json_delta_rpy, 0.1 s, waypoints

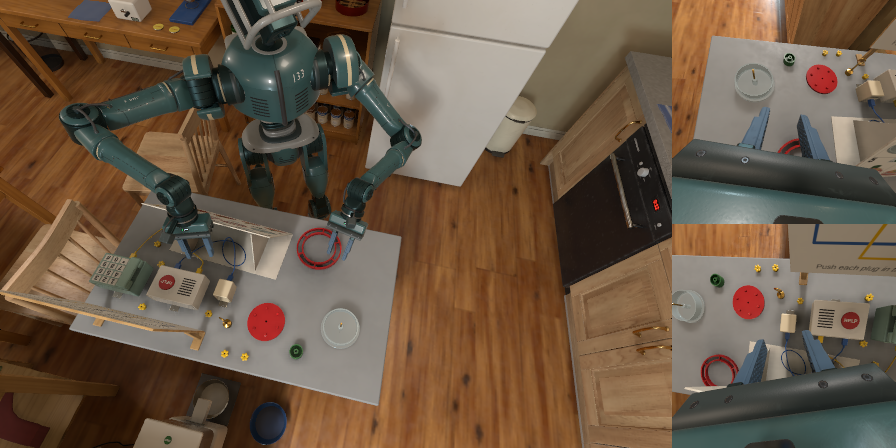R 493 -323 288, 36 -4 -93, -19 -98 -4, 50. L 567 60 215, 53 -46 -72, -65 -76 0, 40. Base. Camera 951 -93 1151, -45 17 -88, 28 96 4

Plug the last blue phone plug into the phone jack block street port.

{"right": {"position": {"x": 0.0, "y": 0.0, "z": 45.0}, "rotation": {"roll": -3.3, "pitch": -10.0, "yaw": 5.6}}, "left": {"position": {"x": -0.8, "y": 0.5, "z": 0.4}}}
